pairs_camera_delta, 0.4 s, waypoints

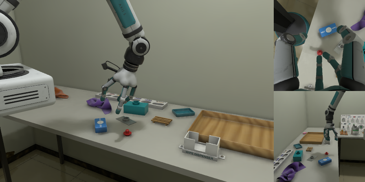R -83 36 875, -37 83 41, 84 10 54, 52, tips 0 -65 147, 80 -26 147, 11 15 147, -11 15 147, -80 -26 147. Camera 453, -1 -96 -28

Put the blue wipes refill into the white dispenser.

position x=-72 y=+68 z=+121 rotation rx=-11.9 ry=+20.4 rz=-15.4 grip=-1 thumb thumb_x=+0 thumb_y=+0 thumb_z=+0 index index_x=+0 index_y=+0 index_z=+0 middle middle_x=+0 middle_y=+0 middle_z=+0 ring ring_x=+0 ring_y=+0 ring_z=+0 little little_x=+0 little_y=+0 little_z=+0
